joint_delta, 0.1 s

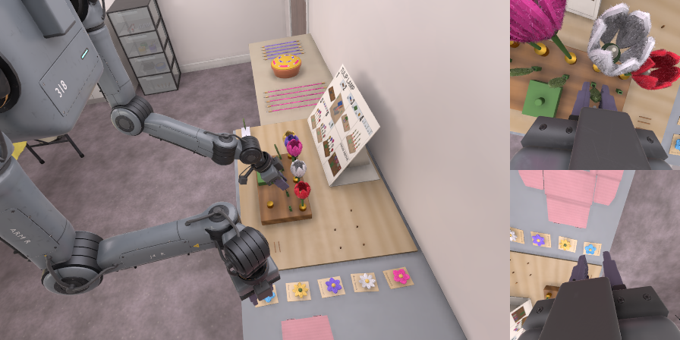R joints -6 4 -10 98 66 -93 13, 360 -280 211, 0 -1 -100, -93 -37 0, 29. L joints -3 -7 -15 73 21 -44 1, 469 130 115, 45 3 -89, 10 -100 2, 21. Torso joints 717. Base. Camera 419 -565 928, -4 69 -72, 99 -9 -13

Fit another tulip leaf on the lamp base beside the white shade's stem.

L511497505468493521508498 B500500500
